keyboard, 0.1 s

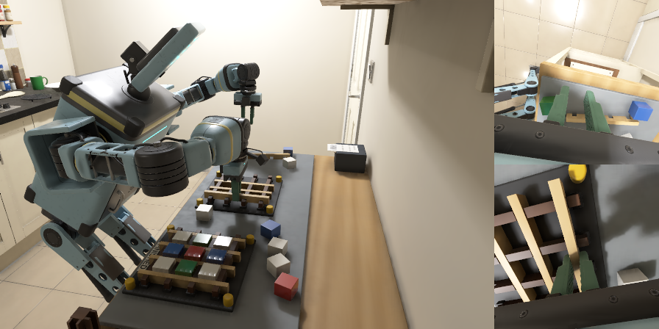R -33 497 923, 1 100 1, -21 1 -98, 11. L 1 414 1440, -2 100 1, 98 2 -21, 24. Base. Camera 1406, 0 39 92, 100 0 0

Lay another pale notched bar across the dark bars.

R> f3 x11
